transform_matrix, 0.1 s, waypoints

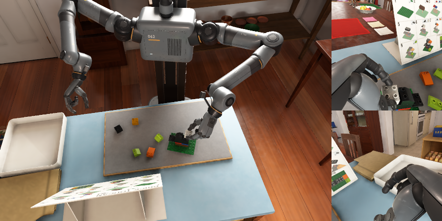R 500 -362 162, 53 41 -74, 62 -78 1, 27, tips 17 16 123, 26 76 124, 6 44 75, -13 40 67. L 554 161 113, -5 -63 -77, -99 -4 10, 13, tips 16 -26 123, 25 -67 125, 6 -44 64, -13 -42 57. Base. Camera 1116 147 1029, -59 -10 -80, -12 99 -3
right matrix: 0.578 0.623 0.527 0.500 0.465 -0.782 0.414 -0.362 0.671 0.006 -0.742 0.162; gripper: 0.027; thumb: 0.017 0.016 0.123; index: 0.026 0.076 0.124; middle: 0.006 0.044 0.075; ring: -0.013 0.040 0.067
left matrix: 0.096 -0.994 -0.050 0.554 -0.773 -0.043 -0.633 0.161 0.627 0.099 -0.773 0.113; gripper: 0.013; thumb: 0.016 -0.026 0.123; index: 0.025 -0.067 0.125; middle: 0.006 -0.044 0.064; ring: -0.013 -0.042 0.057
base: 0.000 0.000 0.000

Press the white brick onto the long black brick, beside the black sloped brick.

right matrix: 0.578 0.623 0.527 0.500 0.465 -0.782 0.414 -0.361 0.671 0.006 -0.742 0.162; middle: 0.006 0.044 0.074; ring: -0.013 0.040 0.066
left matrix: 0.096 -0.994 -0.050 0.554 -0.772 -0.042 -0.635 0.161 0.629 0.100 -0.771 0.113; gripper: 0.001; thumb: 0.020 -0.043 0.118; index: 0.024 -0.049 0.119; ring: -0.013 -0.041 0.057
